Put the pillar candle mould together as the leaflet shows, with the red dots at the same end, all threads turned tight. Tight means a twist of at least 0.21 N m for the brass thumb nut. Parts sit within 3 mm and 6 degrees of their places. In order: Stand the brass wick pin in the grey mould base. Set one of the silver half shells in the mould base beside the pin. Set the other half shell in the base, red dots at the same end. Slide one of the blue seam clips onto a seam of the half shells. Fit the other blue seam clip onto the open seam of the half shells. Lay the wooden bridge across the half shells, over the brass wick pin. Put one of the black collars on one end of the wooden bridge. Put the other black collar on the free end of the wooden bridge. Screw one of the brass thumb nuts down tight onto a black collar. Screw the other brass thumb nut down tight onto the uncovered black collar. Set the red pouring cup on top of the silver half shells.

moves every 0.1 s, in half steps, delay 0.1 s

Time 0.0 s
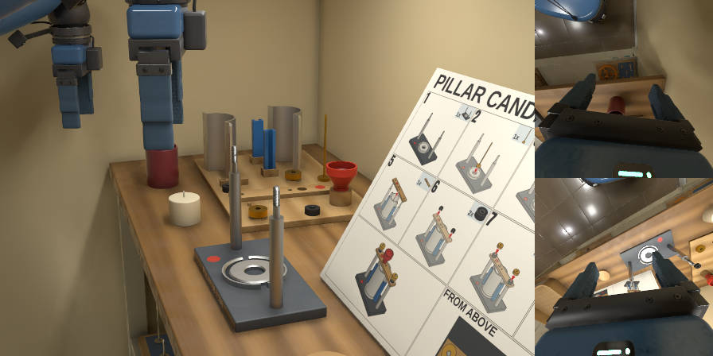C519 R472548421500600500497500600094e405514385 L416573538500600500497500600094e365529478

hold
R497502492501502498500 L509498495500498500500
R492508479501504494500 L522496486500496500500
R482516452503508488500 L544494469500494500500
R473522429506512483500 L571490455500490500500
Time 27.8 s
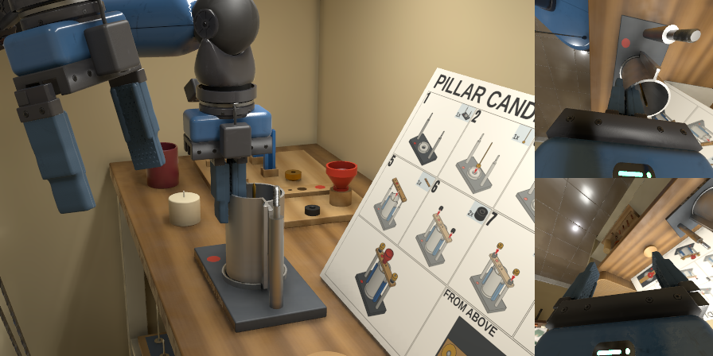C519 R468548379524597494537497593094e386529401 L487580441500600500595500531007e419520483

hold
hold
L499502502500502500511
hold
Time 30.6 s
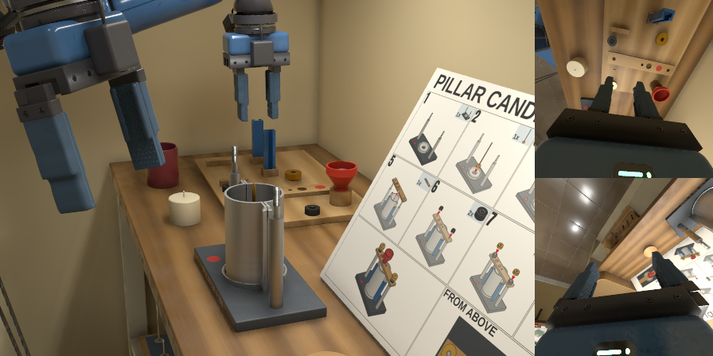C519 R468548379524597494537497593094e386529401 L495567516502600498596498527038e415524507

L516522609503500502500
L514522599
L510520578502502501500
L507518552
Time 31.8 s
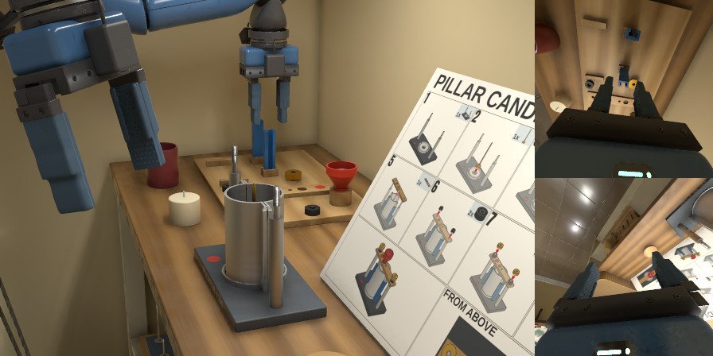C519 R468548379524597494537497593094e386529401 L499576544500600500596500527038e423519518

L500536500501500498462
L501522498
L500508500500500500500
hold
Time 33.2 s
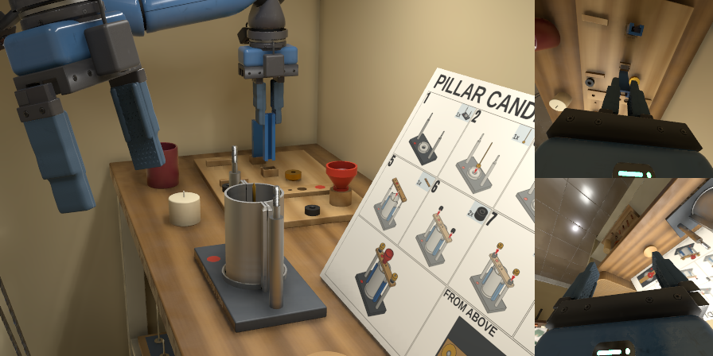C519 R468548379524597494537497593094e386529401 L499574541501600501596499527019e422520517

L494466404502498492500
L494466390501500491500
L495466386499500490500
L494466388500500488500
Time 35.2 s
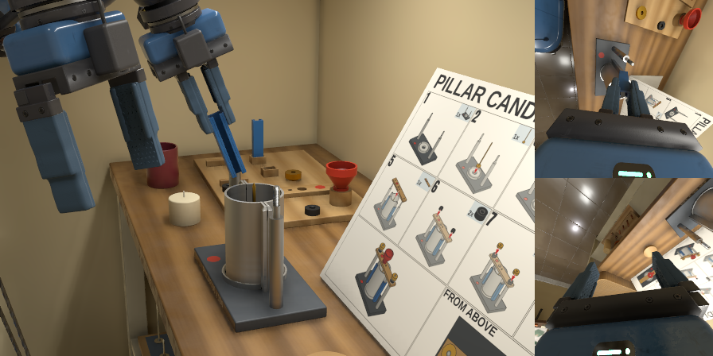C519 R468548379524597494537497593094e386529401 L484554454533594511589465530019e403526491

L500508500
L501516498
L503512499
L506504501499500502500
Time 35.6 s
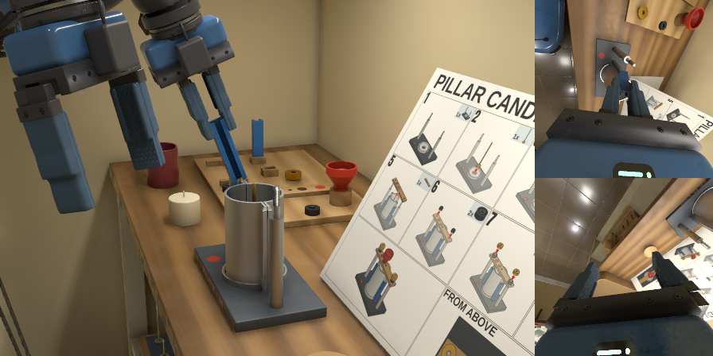C519 R468548379524597494537497593094e386529401 L484556454533594511589465530019e403526491

L510502503498500503500
L511502504498500508500
L516500505493500519500
L520500505489500531500
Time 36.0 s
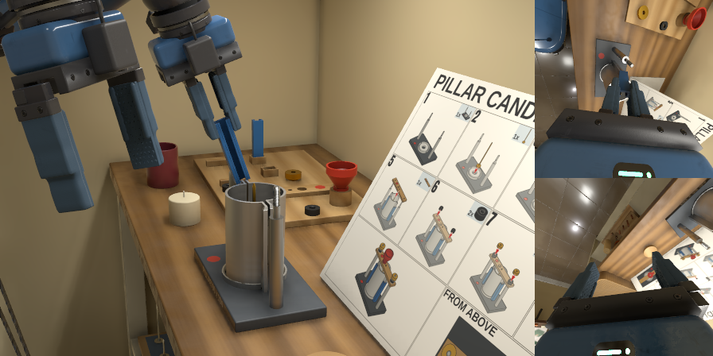C519 R468548379524597494537497593094e386529401 L485556455528595510590470531019e405526490

L523502504487500534500
L522504501487500534500
L516506496490500524500
L513508494495500513500
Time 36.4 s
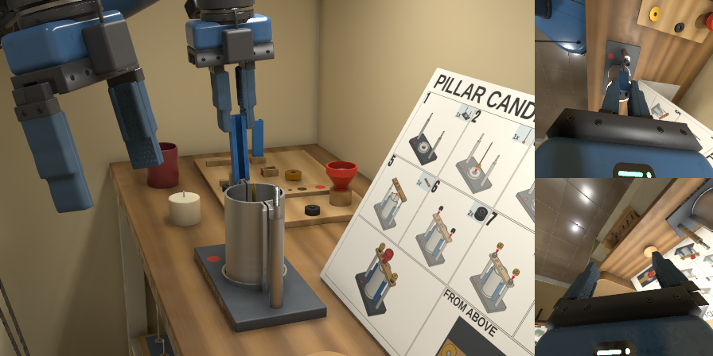C519 R468548379524597494537497593094e386529401 L490555455504600502595496532019e418521488

L505504496
L499502497
L497504501
L498506503
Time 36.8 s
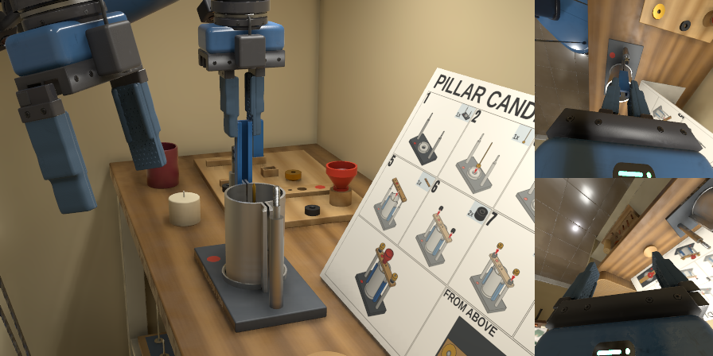C519 R468548379524597494537497593094e386529401 L491557455500600501595500532019e421520487

hold
hold
hold
hold
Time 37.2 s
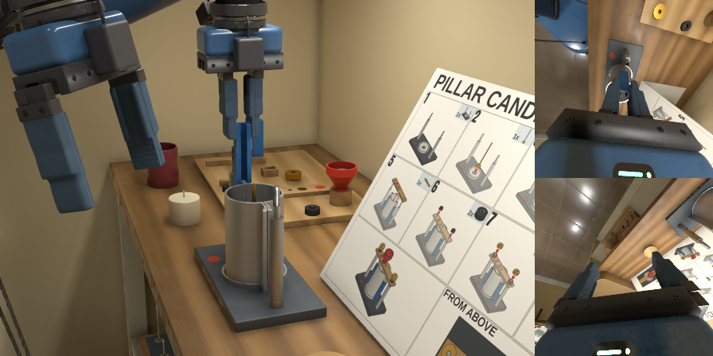C519 R468548379524597494537497593094e386529401 L490558455500600500595500532019e420520487

L497512501
L497528501
L499546502
L500556500
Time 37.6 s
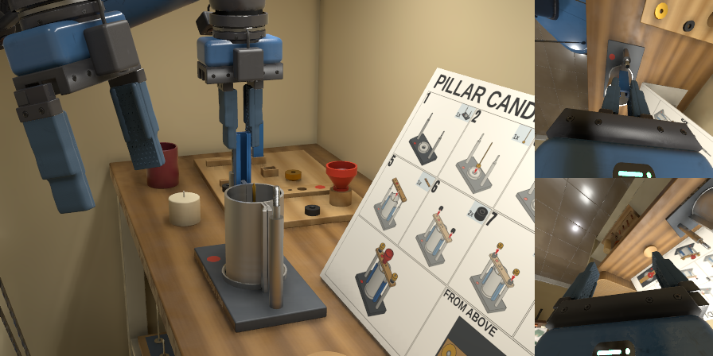C519 R468548379524597494537497593094e386529401 L490562455500600500595500532019e420520488

L500562500
L500560500
L499558502
L499552502
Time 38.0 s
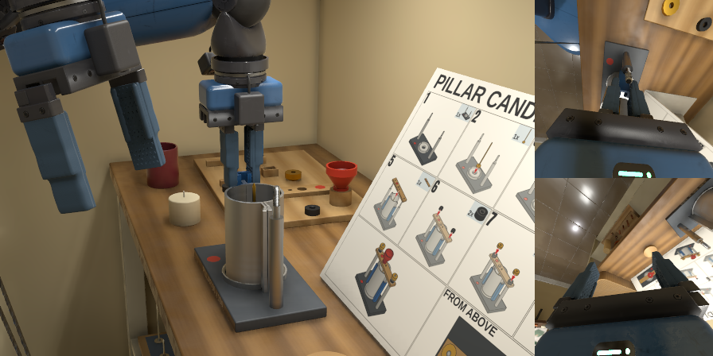C519 R468548379524597494537497593094e386529401 L490574455500600500595500532019e418521489

L500538500
L500524500
L500510500
hold
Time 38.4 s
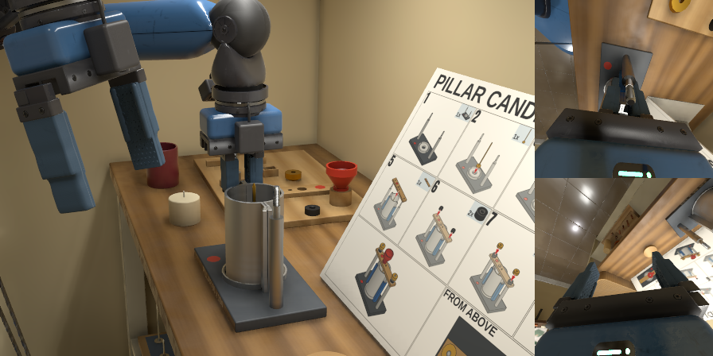C519 R468548379524597494537497593094e386529401 L490583455500600500595500532019e418521489

hold
L500504500499500502510
hold
hold
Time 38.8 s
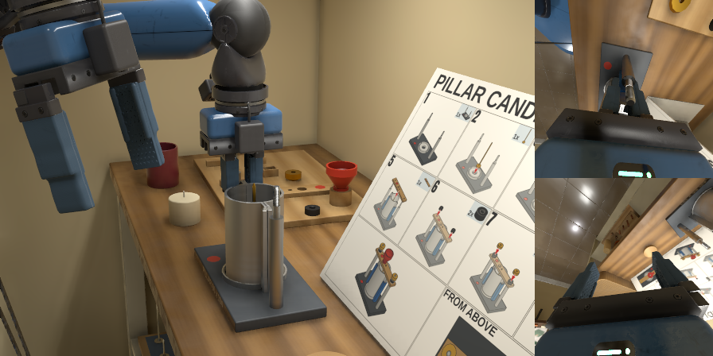C519 R468548379524597494537497593094e386529401 L490583455500600500595500532019e418521489

hold
hold
hold
L497488501
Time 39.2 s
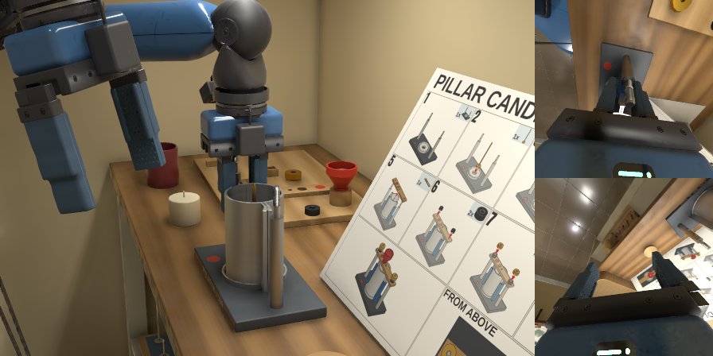C519 R468548379524597494537497593094e386529401 L490583455500600500595500532029e418521489

L497472501
L500454500500498500500
L502436501500492500500
L502424508498478499509
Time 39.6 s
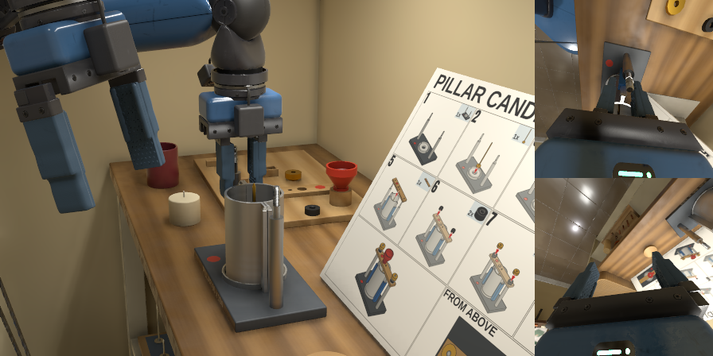C519 R468548379524597494537497593094e386529401 L490578455500600500594500533029e418522489

L504418516497462498500
L503430530495448497500
L504452549495438497500
L503476571496428500500
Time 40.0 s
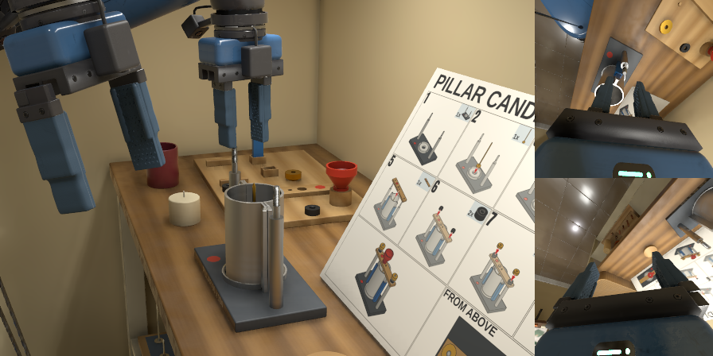C519 R468548379524597494537497593094e386529401 L491560460503600497579500561038e418522490

L503494590495422501500
L503506601496418502500
L503512606498416503500
L502516608500416504500
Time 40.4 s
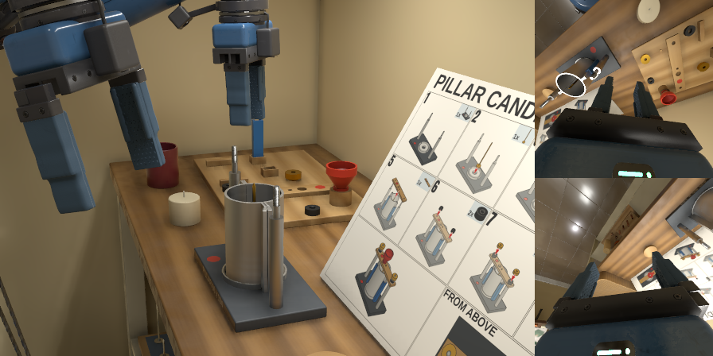C519 R468548379524597494537497593094e386529401 L492559480504600496530503595038e415524497

L499518608500418504500
L500518611500418504500
L500518611500416504500
L500518611500416504500
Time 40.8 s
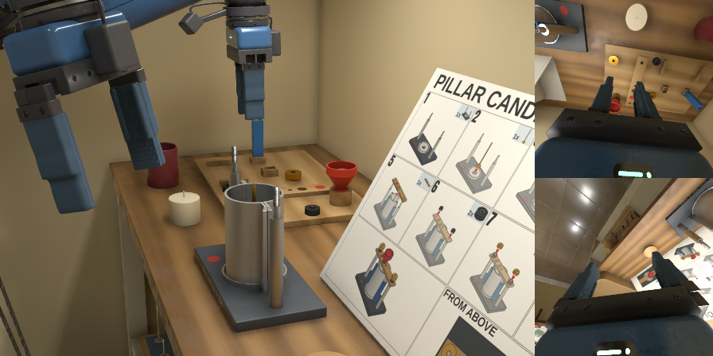C519 R468548379524597494537497593094e386529401 L492563505503600497468504595038e413525504

L503518610500418504500
L503518610502418504500
L503518610502418504500
L500518611501416503500
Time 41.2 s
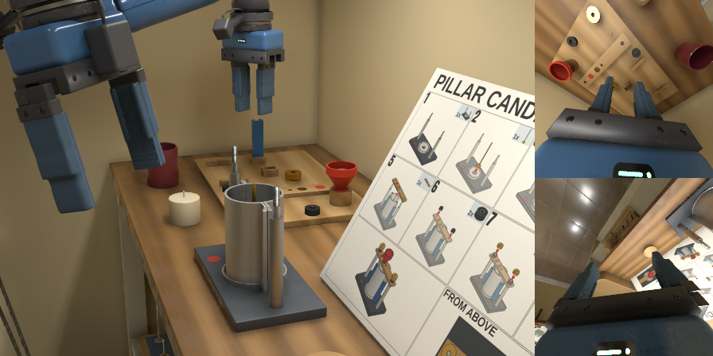C519 R468548379524597494537497593094e386529401 L493567529501600498418502557038e415524511

L500518611502416501500
L500520607503420502500
L502518600503426502500
L501516582502440501500
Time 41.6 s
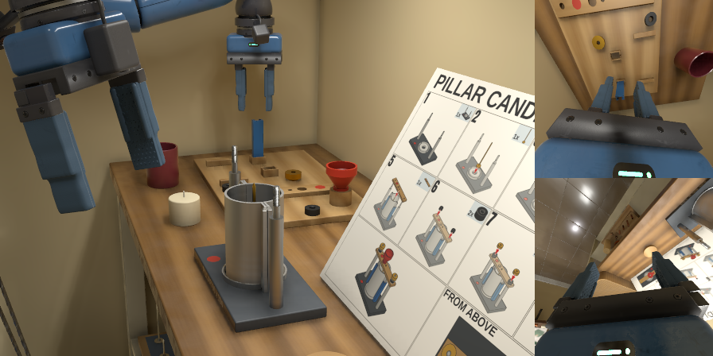C519 R468548379524597494537497593094e386529401 L493572553500600499400500498038e420521520

L502514557502458501500
L502510529503476499500
L501502510
L498500499500498500500
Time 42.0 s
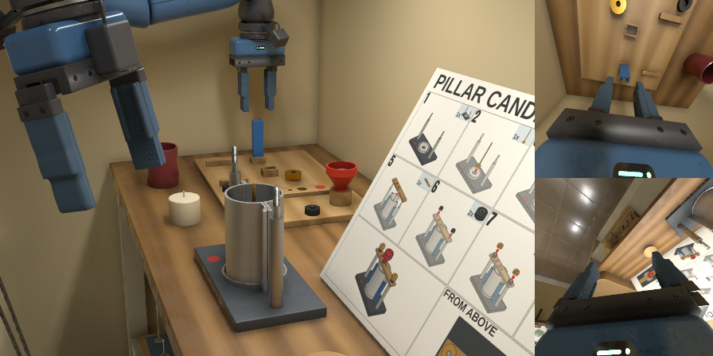C519 R468548379524597494537497593094e386529401 L493574564500600500404500471038e423518526

L498500499500500500500
L500500500
L500510500
L498526499500502500500
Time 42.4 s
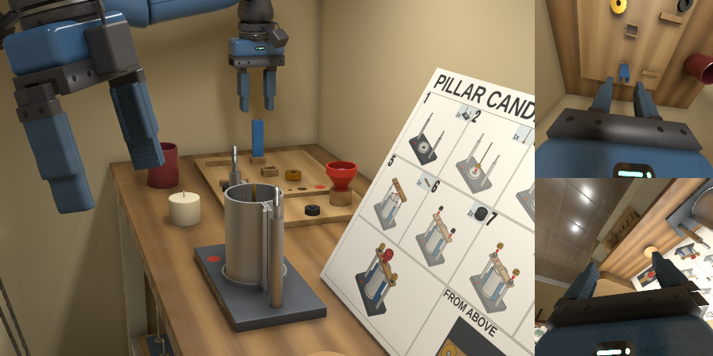C519 R468548379524597494537497593094e386529401 L493575564500600500404500470038e423518526

L498536499
L498538499
L500528500500500500462
L500514500
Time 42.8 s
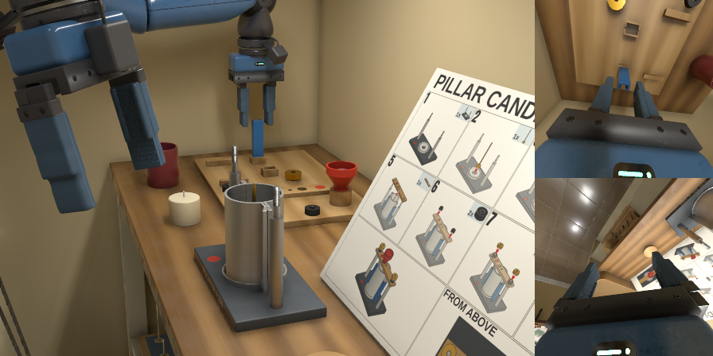C519 R468548379524597494537497593094e386529401 L493582564500600500404500471038e423518526

L500504500
hold
hold
hold
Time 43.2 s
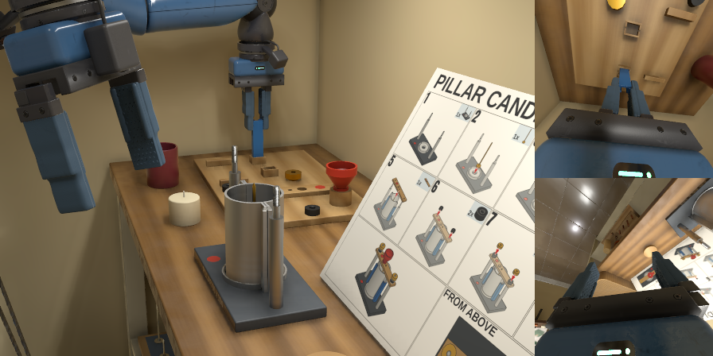C519 R468548379524597494537497593094e386529401 L493583564500600500404500471019e423518526

hold
L500486500
L499470497500502500500
L500458493501506498500
L499456481501512498500
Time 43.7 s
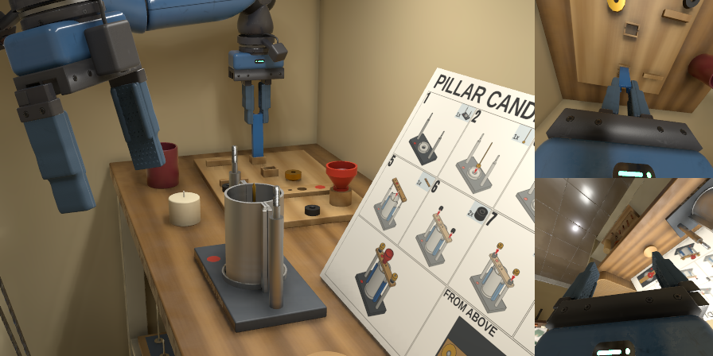C519 R468548379524597494537497593094e386529401 L493579563500600500404500472019e423518526

L500460456501528498500
L502468429501546498500
L502470404501560498500
L502468390504570498500
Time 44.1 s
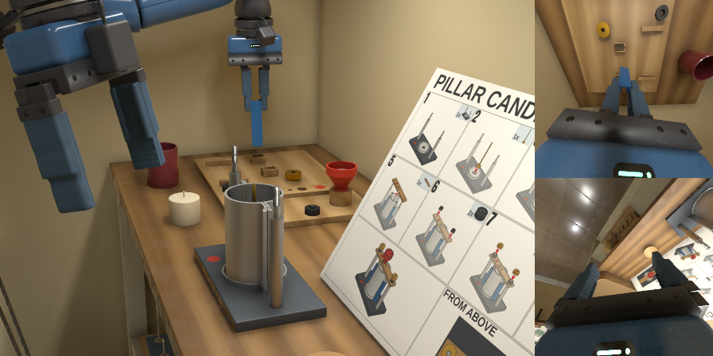C519 R468548379524597494537497593094e386529401 L493571552502600501400502498019e420521521

L502470385504574498500
L502470385504574498500
L501470387504574498500
L502472385505576496500
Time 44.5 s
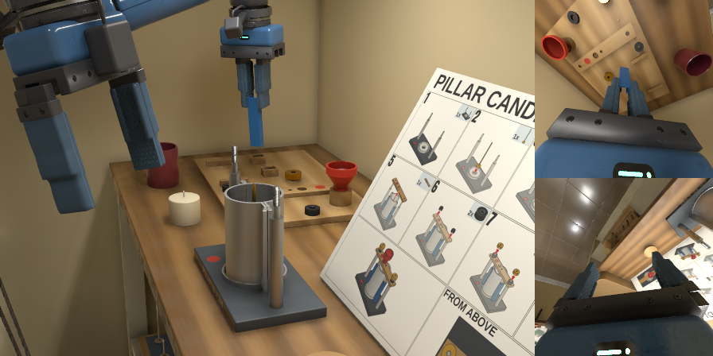C519 R468548379524597494537497593094e386529401 L493564526505600503414503552019e415524511

L504472386506576497500
L504472386507574495500
L503472384507574495500
L503472384509574496500
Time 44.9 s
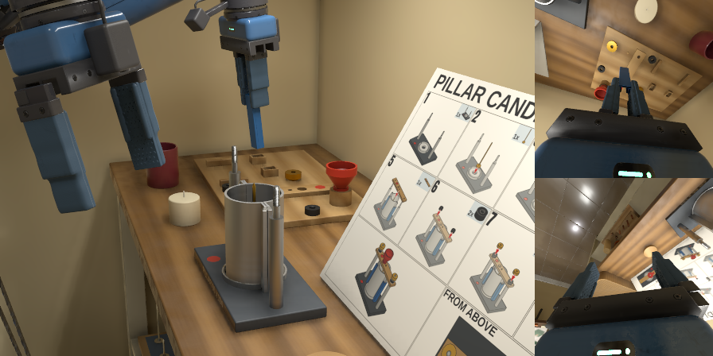C519 R468548379524597494537497593094e386529401 L494558501510599504456501590019e412525504

L505472385512574495500
L504474386512574495500
L502474385514574496500
L502474385515574495500
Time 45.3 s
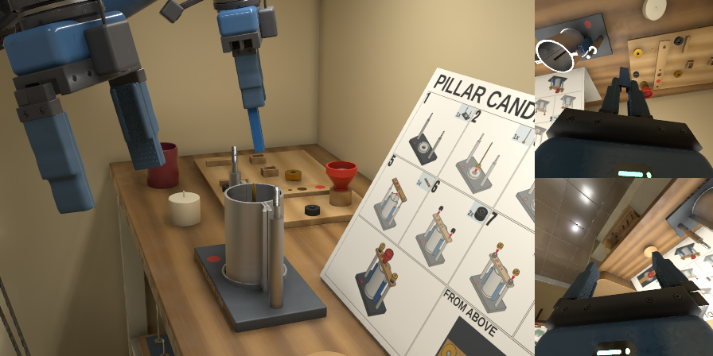C519 R468548379524597494537497593094e386529401 L494552476516598506512492599019e414524496

L500478384517574494500
L498480383519572495500
L496488384521572496500
L494498388521572496500
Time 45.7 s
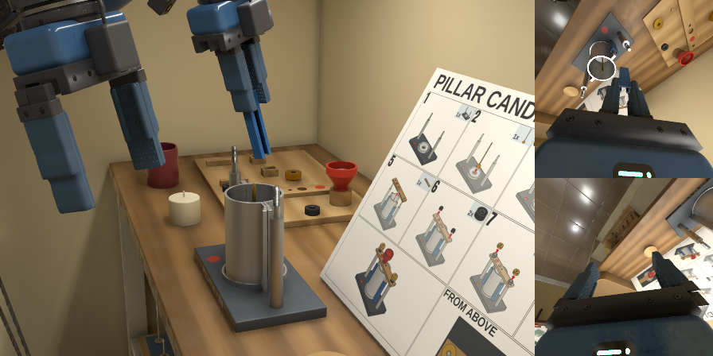C519 R468548379524597494537497593094e386529401 L494548450524597509561478576019e416521486

L494514399521566496500
L494528415518556497500
L495532444514538496500
L498526471508520498500
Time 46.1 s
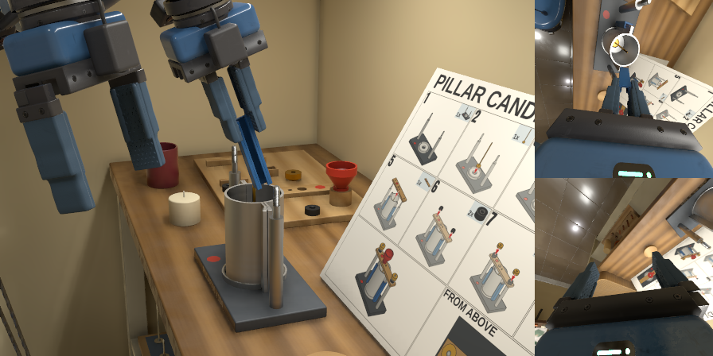C519 R468548379524597494537497593094e386529401 L493552430531594511587467536019e417518475

L499516490503508499500
L499504497500502500500
L499500502
hold
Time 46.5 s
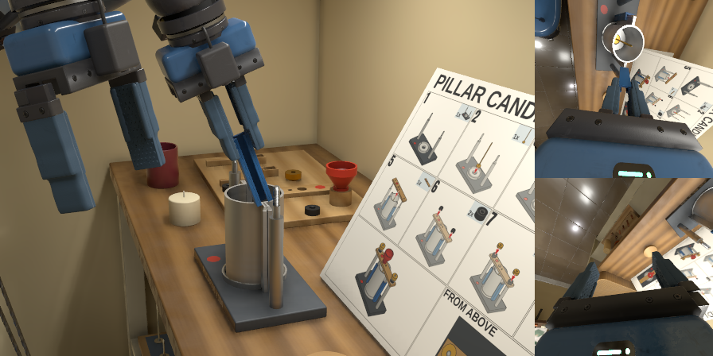C519 R468548379524597494537497593094e386529401 L493554427533594511589466530019e417518474

hold
hold
L500508500
L503514499
L504512500
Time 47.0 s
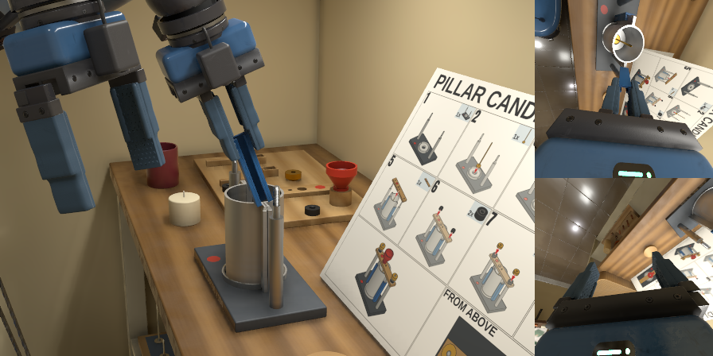C519 R468548379524597494537497593094e386529401 L493555427532594511589466530019e417518474

L508504502
L510502503498500503500
L511502504497500510500
L515502506493500519500
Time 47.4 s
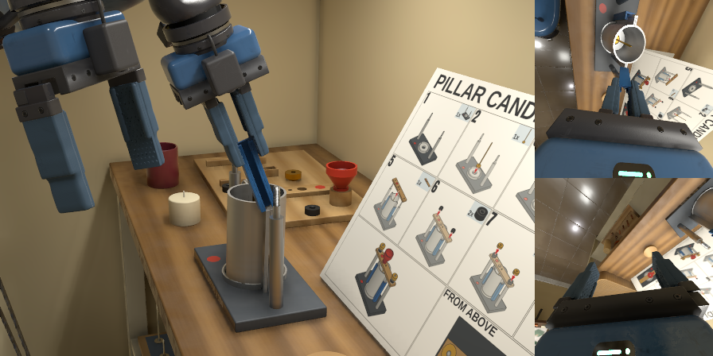C519 R468548379524597494537497593094e386529401 L494556428532594511589466530019e418517474

L518502508490500529500
L518502513488500537500
L515504514489500535500
L510506515492500525500
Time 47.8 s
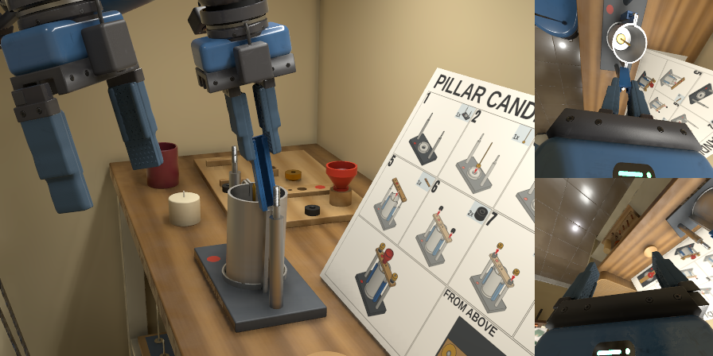C519 R468548379524597494537497593094e386529401 L497555428513599504594487532019e427512473

L505508515498500515500
L501510510500500507500
L497512505
L496516502
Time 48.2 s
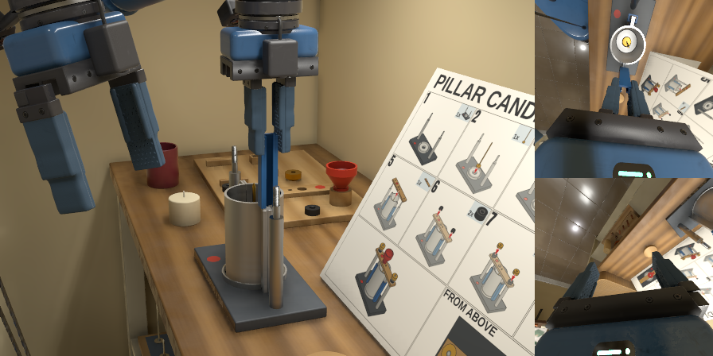C519 R468548379524597494537497593094e386529401 L499555430500600499595500532019e433509473

L498520499
hold
hold
hold
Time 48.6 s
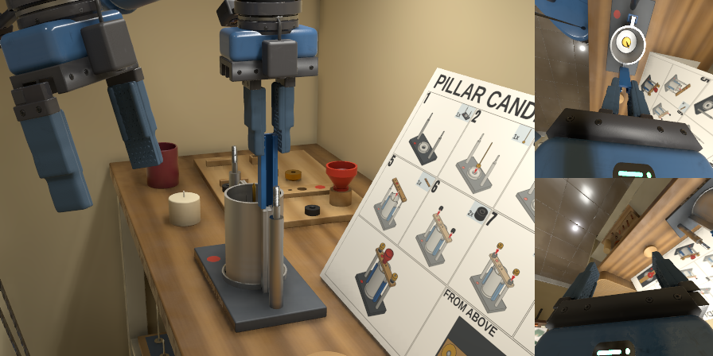C519 R468548379524597494537497593094e386529401 L499555430501600500595499532019e433508473

L497512501500500500500
L496504500501500498500
L492502498502500492500
L489500496505500484500
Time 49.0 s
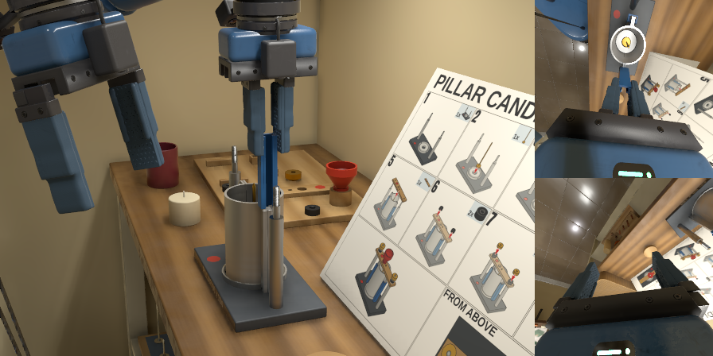C519 R468548379524597494537497593094e386529401 L499555430501600501595498532019e432509473

L486500496506500482500
L484500495506500482500
L487498495506500482500
L488496493507500481500
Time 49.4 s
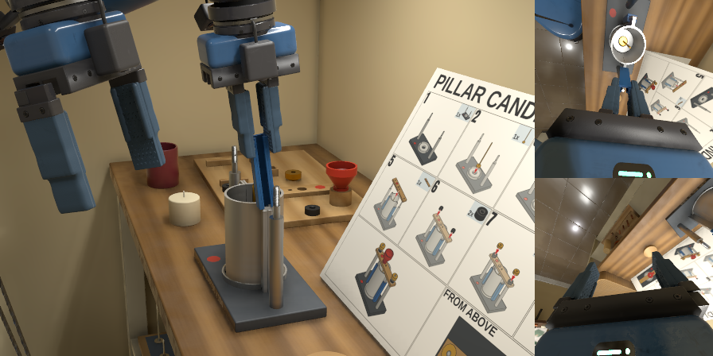C519 R468548379524597494537497593094e386529401 L496555429514599504594486532019e426513473

L490498494508500482500
L490498494507500483500
L489496496505500484500
L490498497503500488500
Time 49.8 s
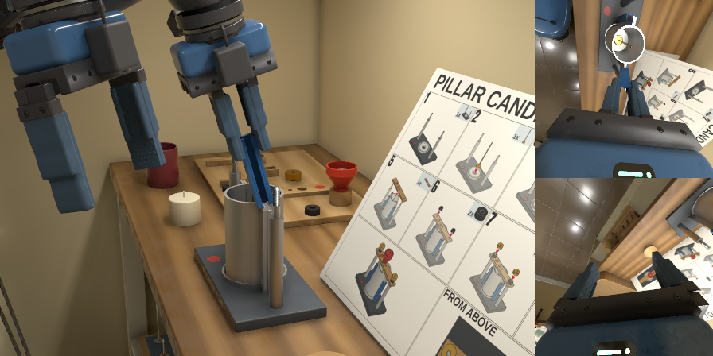C519 R468548379524597494537497593094e386529401 L494555428527596510591472531019e419516473

hold
L500498500501500498500
L500500500
L500500500
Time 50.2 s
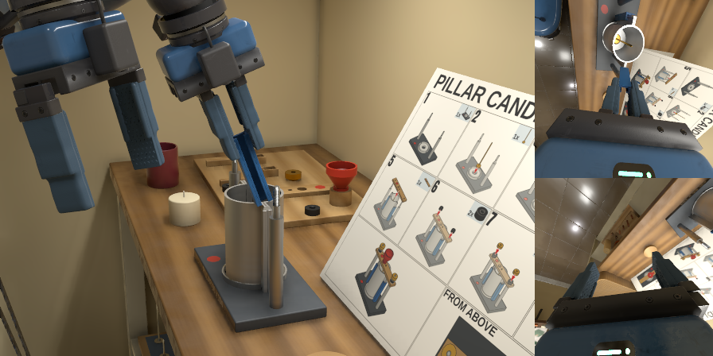C519 R468548379524597494537497593094e386529401 L493554427532594511589466530019e417518474

hold
hold
L500508500
L500514500
